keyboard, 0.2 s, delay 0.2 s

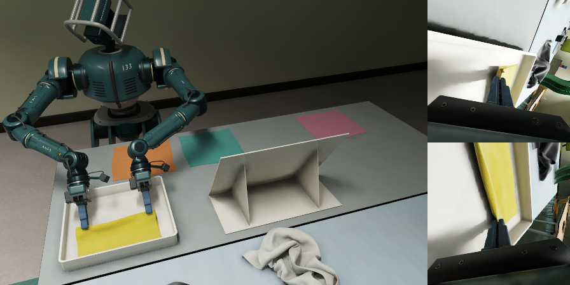R -424 772 768, 21 70 -68, 21 -71 -67, 2. L -232 769 827, 21 70 -68, 21 -71 -67, 2. Base. Camera 807, -1 53 85, 100 2 0

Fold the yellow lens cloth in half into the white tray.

R> x2 L> x2
